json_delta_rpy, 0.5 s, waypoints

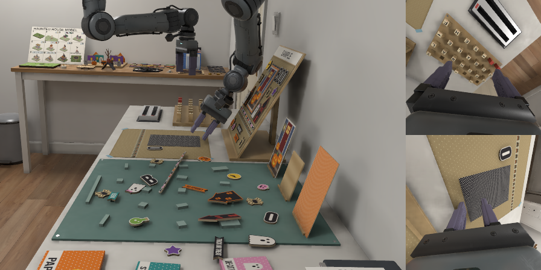R 304 -68 834, -46 27 -85, -74 42 53, 36. L 430 259 993, 0 0 -100, 0 100 0, 94. Base. Camera -387 -1173 1214, 52 81 -29, 85 -53 4

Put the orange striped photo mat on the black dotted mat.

{"right": {"position": {"x": -1.0, "y": -5.7, "z": 27.6}, "rotation": {"roll": -0.1, "pitch": 0.0, "yaw": 0.0}, "grip": 0.59}, "left": {"position": {"x": -0.2, "y": 0.1, "z": -0.1}}, "base": {"forward": 0.0, "left": -0.2, "turn_left": 0.0}}
